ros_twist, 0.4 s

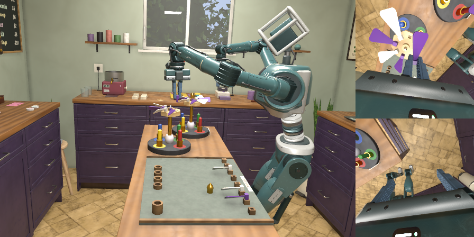R 383 -291 1139, 0 0 -100, 0 -100 0, 110. L 513 269 1137, -4 0 -100, -87 -49 4, 12. Base. Camera 189 1582 1368, 23 -94 -24, -97 -24 4

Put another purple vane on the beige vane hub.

right_twist: {linear: {x: 0.000, y: 0.000, z: 0.000}, angular: {x: 0.00, y: 0.00, z: 0.00}}
right_gripper: {position: 0.110}
left_twist: {linear: {x: 0.083, y: -0.055, z: -0.014}, angular: {x: -0.02, y: -0.01, z: -0.45}}
left_gripper: {position: 0.000}
cmd_vel: {linear: {x: 0.000, y: 0.000}, angular: {z: 0.000}}
